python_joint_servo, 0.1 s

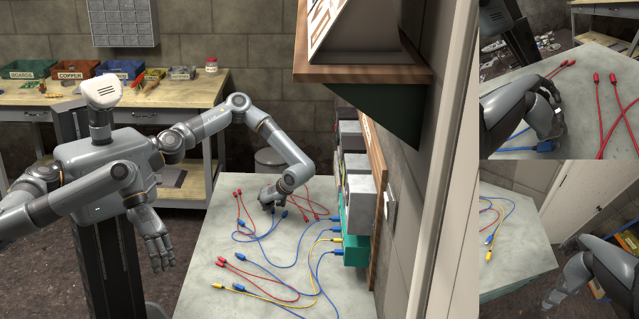R joints 79 58 -48 112 -113 95 -115, 503 -49 201, 0 0 -100, 100 0 0, 96, tips 17 -13 122, 29 106 123, 6 107 125, -18 107 121. L joints 57 111 -88 94 -68 98 42, 274 523 16, -21 35 -91, 72 68 10, 9, tips 17 -28 108, 26 -64 109, 6 -44 75, -13 -40 66. Torso joints 565. Base. Camera 1508 -472 1002, -74 51 -45, 58 82 -3
right.servo_j([1.387, 1.016, -0.840, 1.963, -1.974, 1.665, -1.999])
right.gripper.move(0.096)
right.move_thumb(0.017, -0.013, 0.122)
right.move_index(0.029, 0.106, 0.123)
right.move_middle(0.006, 0.107, 0.125)
right.move_ring(-0.018, 0.107, 0.121)
left.servo_j([0.992, 1.931, -1.539, 1.642, -1.195, 1.709, 0.741])
left.gripper.move(0.009)
left.move_thumb(0.017, -0.028, 0.108)
left.move_index(0.026, -0.064, 0.109)
left.move_middle(0.006, -0.044, 0.075)
left.move_ring(-0.013, -0.040, 0.066)
torso.move(0.565)
base.move(0.000, 0.000, 0.000)

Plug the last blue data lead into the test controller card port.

right.servo_j([1.387, 1.014, -0.841, 1.959, -1.975, 1.664, -2.000])
left.servo_j([1.011, 1.889, -1.511, 1.613, -1.218, 1.750, 0.731])
left.move_middle(0.006, -0.043, 0.074)
left.move_ring(-0.013, -0.040, 0.067)
